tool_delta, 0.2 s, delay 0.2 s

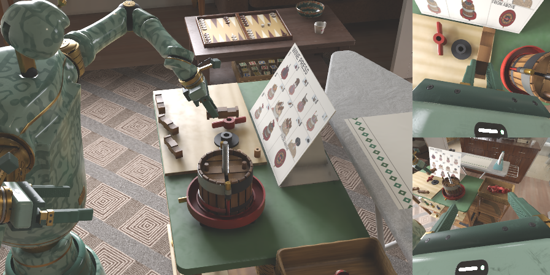R -263 721 779, 82 38 43, 54 -26 -80, 110. L -3 982 1461, 46 89 4, 9 0 -100, 23. Base. Camera 1172, -2 60 80, 100 3 0

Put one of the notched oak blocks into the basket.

R500500500500500500500 L505602466499500501478 B500500500
